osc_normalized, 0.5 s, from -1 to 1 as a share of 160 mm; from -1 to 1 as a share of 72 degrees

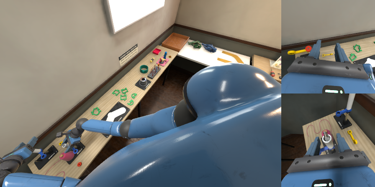R 421 355 155, -10 81 -57, 99 12 0, 54. L 505 460 289, 82 0 -58, -1 -100 -2, 47. Base. Camera 89 -39 895, 46 -31 -83, -56 -83 0

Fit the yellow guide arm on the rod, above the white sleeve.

[0.061, -0.338, 0.191, -0.012, 0.002, -0.022, -0.15, 0.005, 0.003, -0.103, 0.400, 0.126, -0.263, 0.09, 0.000, 0.000, 0.000]
